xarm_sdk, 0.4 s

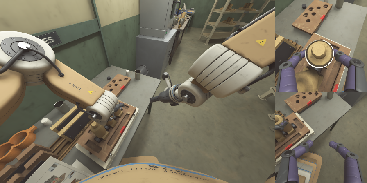R 376 -134 329, 56 14 -82, 26 -97 1, 40, tips 0 -28 146, 0 28 147. L 439 112 207, 69 -1 -73, -2 -100 -1, 58, tips 0 34 145, 0 -41 146. Base. Camera 97 -7 688, 67 -5 -74, -8 -100 0
right.set_servo_cartesian([375.7, -134.4, 329.0, 179.4, -35.1, 15.3])
right.set_gripper_position(269)
right.move_thumb(0.0, -28.3, 146.4)
right.move_index(0.0, 28.2, 146.7)
left.set_servo_cartesian([438.8, 111.9, 206.5, -179.6, -43.4, -1.3])
left.set_gripper_position(389)
left.move_thumb(0.0, 33.6, 145.4)
left.move_index(0.0, -40.7, 146.4)
base.move(0.0, 0.0, 0.0)

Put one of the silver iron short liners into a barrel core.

right.set_servo_cartesian([375.5, -134.6, 328.9, 179.3, -35.0, 15.3])
right.set_gripper_position(271)
right.move_index(0.0, 28.0, 146.2)
left.set_servo_cartesian([438.0, 111.6, 204.3, -179.6, -43.3, -1.4])
left.set_gripper_position(392)
left.move_thumb(0.0, 35.8, 145.4)
left.move_index(0.0, -43.0, 146.4)
